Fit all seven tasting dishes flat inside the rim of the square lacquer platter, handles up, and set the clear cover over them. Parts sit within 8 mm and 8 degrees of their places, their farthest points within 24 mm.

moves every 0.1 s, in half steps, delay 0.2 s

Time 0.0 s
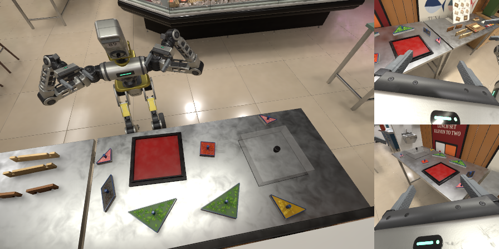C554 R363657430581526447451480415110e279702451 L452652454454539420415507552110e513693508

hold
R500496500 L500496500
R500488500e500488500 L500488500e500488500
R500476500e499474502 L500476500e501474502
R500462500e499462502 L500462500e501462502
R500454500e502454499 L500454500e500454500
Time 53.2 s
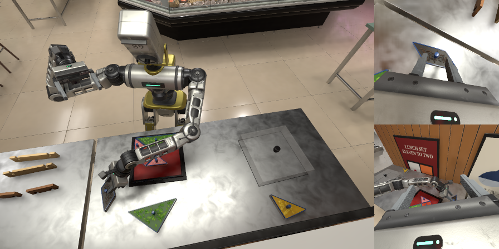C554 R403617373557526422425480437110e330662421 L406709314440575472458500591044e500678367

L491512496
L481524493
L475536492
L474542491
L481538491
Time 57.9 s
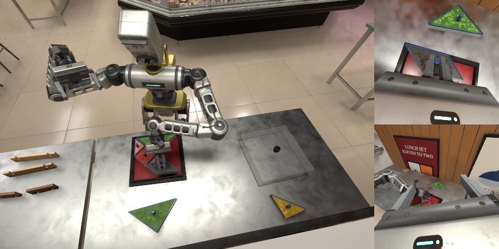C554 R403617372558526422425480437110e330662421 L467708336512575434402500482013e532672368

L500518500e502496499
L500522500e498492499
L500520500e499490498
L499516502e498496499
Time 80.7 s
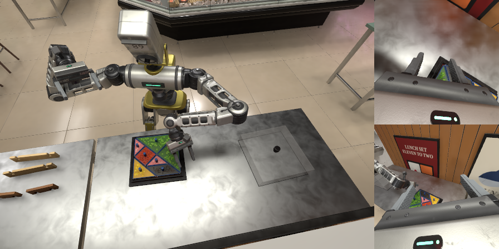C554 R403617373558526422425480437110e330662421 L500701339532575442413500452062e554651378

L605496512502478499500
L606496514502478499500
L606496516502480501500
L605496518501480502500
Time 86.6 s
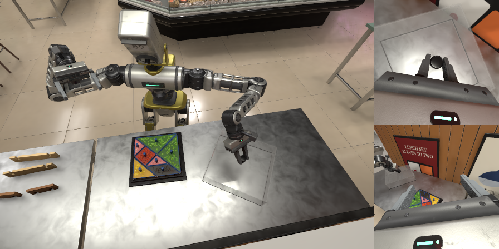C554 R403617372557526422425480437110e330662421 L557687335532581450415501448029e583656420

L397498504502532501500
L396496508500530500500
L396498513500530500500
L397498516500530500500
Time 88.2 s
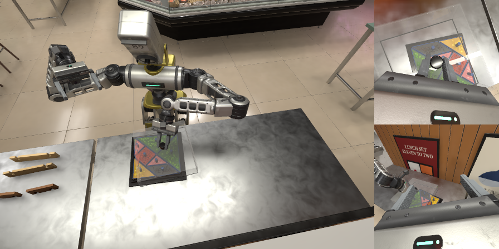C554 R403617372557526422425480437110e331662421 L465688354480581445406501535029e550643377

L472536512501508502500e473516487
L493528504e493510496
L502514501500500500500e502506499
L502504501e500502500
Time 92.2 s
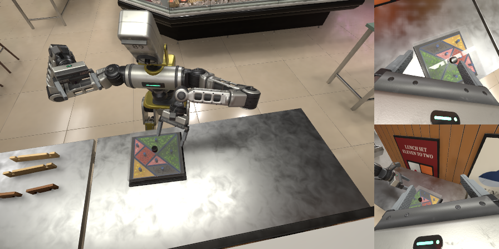C554 R403617373558526422425480437110e331662421 L478676356474580447410500544110e564642389

hold
hold
hold
hold
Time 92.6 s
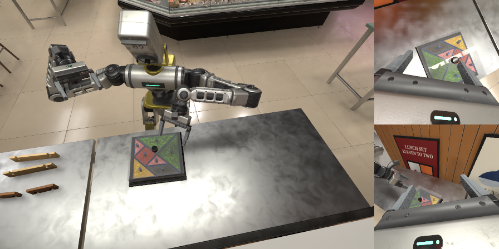C554 R403617373558526422425480437110e331662421 L480674355474581447410500544110e565642390

hold
hold
hold
hold
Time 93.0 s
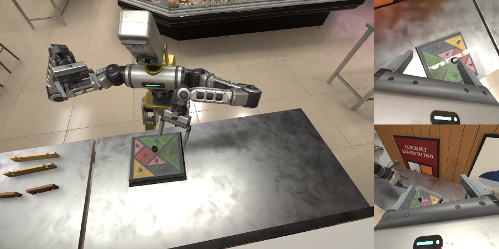C554 R403617373558526422425480437110e331662421 L480674355474581447410500544110e565642390

hold
hold
hold
hold
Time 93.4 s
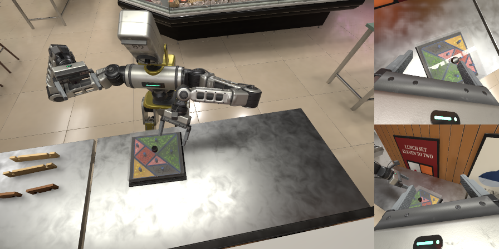C554 R403617373558526422425480437110e331662421 L480674355474581447410500544110e565642390

done
